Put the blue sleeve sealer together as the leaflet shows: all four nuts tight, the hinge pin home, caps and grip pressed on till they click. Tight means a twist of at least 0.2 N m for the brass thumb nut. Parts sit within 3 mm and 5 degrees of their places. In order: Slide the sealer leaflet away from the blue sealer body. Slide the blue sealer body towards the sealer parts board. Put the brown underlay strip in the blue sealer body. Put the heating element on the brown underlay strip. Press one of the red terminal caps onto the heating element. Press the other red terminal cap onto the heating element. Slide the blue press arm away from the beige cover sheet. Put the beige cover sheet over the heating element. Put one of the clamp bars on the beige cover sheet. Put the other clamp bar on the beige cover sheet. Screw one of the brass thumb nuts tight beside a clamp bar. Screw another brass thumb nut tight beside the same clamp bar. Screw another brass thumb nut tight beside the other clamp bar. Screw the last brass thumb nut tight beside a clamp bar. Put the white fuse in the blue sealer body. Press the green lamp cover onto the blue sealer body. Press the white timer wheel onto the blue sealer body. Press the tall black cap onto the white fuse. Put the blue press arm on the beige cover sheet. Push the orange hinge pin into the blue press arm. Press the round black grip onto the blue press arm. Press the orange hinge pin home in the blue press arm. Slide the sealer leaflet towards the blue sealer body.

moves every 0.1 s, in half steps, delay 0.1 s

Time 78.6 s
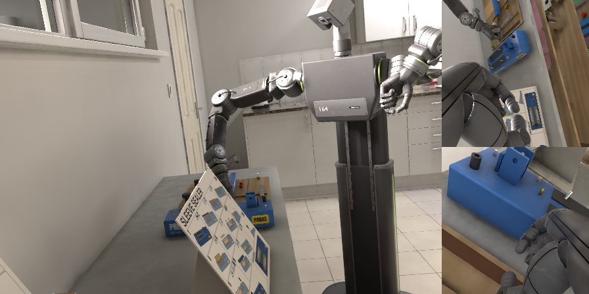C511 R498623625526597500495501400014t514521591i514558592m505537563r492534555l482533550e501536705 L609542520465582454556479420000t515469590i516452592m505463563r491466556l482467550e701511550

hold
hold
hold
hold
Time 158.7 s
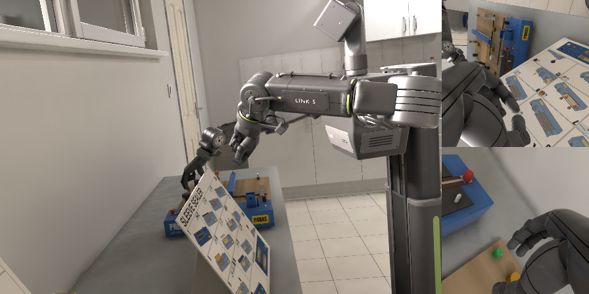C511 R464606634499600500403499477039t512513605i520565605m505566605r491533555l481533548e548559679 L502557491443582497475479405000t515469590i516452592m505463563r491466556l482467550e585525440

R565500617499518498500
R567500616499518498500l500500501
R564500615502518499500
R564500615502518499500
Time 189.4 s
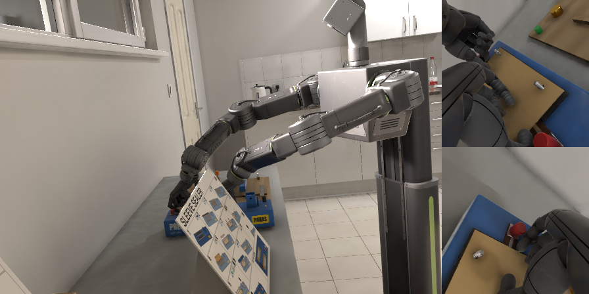C511 R453617598516599497405516528018t514518591i514561592m505537562r492534556l482533550e517545647 L488617593493600504596508473021t514485592i514439592m505463563r491466556l482467550e555550526

hold
R505498497 L502496500
R502498498 L504496499
R500500498 L506496499
R498500498 L508498498
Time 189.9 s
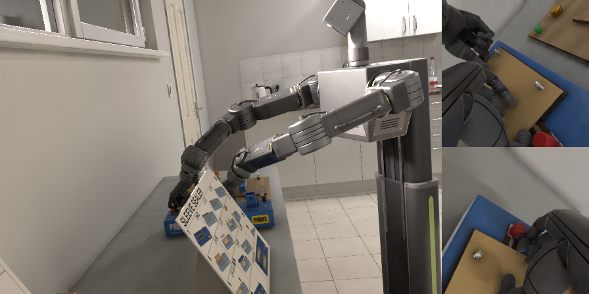C511 R453617598516599497405516528018t514518591i514560591m505537562r492534556l482533550e517545647 L488617593493600504596508473020t514484592i514439592m505463563r491466556l482467550e555550526

R498498498 L507498496
R498498498 L507498496
R498496500i500496498 L507496494t501493498
R498496500i499498499 L507496496t501495498
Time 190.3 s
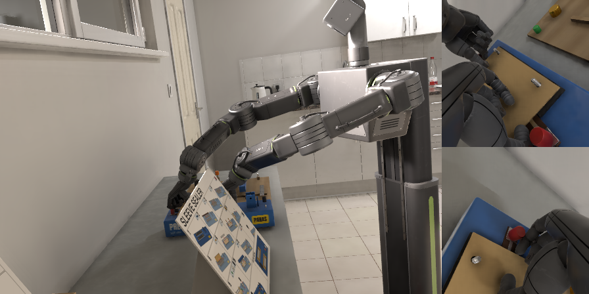C511 R451617598517599497405517528015t514518591i515555589m505537562r492534556l482533550e517545645 L489617593493600504596508473015t514479590i514439592m505463563r491466556l482467550e555550525

Ri499500500 Lt501497498
Ri499503502 Lt500499499
Ri499506502 Lt500501500
Ri499506502 Lt499502500
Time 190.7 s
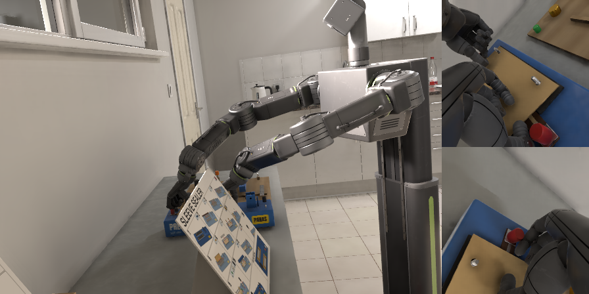C511 R451617598517599497405517527015t514518591i515555589m505537562r492534556l482533550e517545645 L490616592493600504596508473012t515476589i514439592m505463563r491466556l482467550e555550525

Lt499503501
Lt499504501
Lt500504501
hold
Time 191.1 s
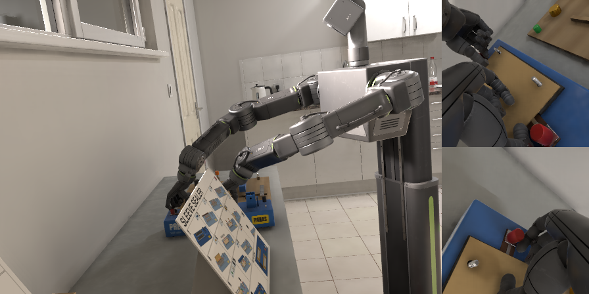C511 R451617598517599497405517527018t514518591i514560591m505537562r492534556l482533550e517545645 L490616592493600504596508473015t514479590i514439592m505463563r491466556l482467550e555550525

R506498501
hold
hold
hold
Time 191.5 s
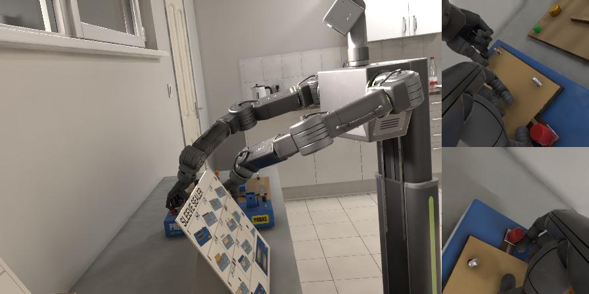C511 R451617598516599497405517528018t514518591i514560591m505537562r492534556l482533550e517545646 L490616592493600504596508473018t514482590i514439592m505463563r491466556l482467550e555550525

R502482500 L502482498
R504464499500498500500t500501500 L503464497t500498501i500503500e496472493
R511440504498498500500i500499500 L509436486498504500500t501495500i501505500
R525428511496494501500 L518420471495512503500i501505500
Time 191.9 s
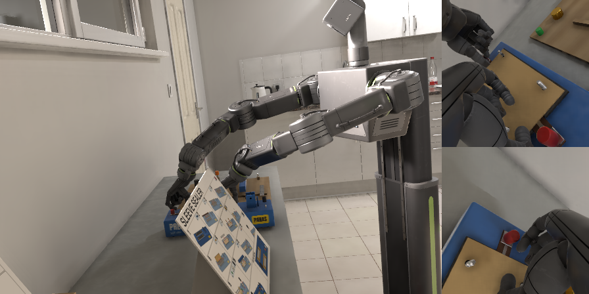C511 R451614598516599497405517527017t514519591i514560591m505537562r492534556l482533550e517544646 L490613592493600504596508473016t514481591i514441592m505463563r491466556l482467550e555548524

R557444526493488504500e506460593 L531418446489522507500i501505500
R592468543487480507500e518468627 L544424423485532507500t500498500i501505500
R617490554483476508500e532482642 L553432406481538508500i501505500
R626496558481472508500e546494643 L556436401479542509500t500498500i500505500
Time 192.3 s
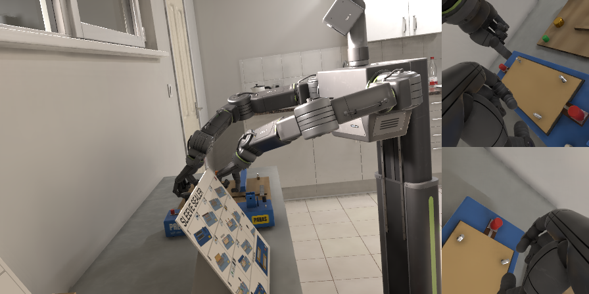C511 R461606603513599494403514519016t514519591i514559591m505537562r492534556l482533550e517537661 L495599582489599498591509460009t515476590i515447592m505463563r491466556l482467550e558538514

R628498560481472508500e556498633 L555440400479542509500t500497500i500504500
R626498560481472508500 L555440398479542509500t500497500
R626500558481472508500 L555440398479542509500t500497500
R625500556481472506500 L557440397479542509500t500497500e585424430
